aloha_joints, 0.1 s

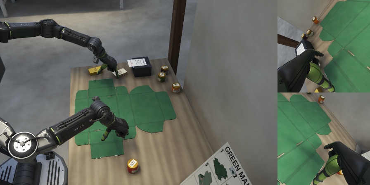R joints 60 33 -61 72 55 -67 17, 602 -212 80, -19 -6 -98, 94 26 -20, 74, tips 15 -16 121, 21 106 124, 5 40 64, -10 37 59, -21 38 54. L joints 68 39 -78 74 56 -64 31, 598 262 80, -20 13 -97, -97 9 21, 74, tips 15 16 122, 21 -106 124, 6 -40 64, -9 -38 58, -21 -37 55. Torso joints 446. Base. Camera 584 -932 989, 12 74 -67, 99 -16 1
[1.192, 0.689, -1.358, 1.293, 0.985, -1.125, 0.542, 0.77, 0.015, 0.016, 0.122, 0.021, -0.106, 0.124, 0.006, -0.040, 0.064, -0.009, -0.038, 0.058, -0.021, -0.037, 0.055, 1.041, 0.584, -1.065, 1.250, 0.967, -1.177, 0.295, 0.78, 0.015, -0.016, 0.121, 0.021, 0.106, 0.124, 0.005, 0.040, 0.064, -0.010, 0.037, 0.059, -0.021, 0.038, 0.054, 0.446, 0.000, 0.000, 0.000]

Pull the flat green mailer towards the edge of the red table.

[1.160, 0.674, -1.362, 1.258, 0.975, -1.093, 0.534, 0.77, 0.015, 0.016, 0.121, 0.021, -0.106, 0.124, 0.006, -0.040, 0.064, -0.009, -0.038, 0.059, -0.020, -0.037, 0.054, 1.017, 0.566, -1.069, 1.202, 0.963, -1.141, 0.271, 0.77, 0.015, -0.016, 0.122, 0.021, 0.106, 0.124, 0.005, 0.040, 0.064, -0.010, 0.037, 0.059, -0.020, 0.037, 0.055, 0.446, 0.000, 0.000, 0.000]
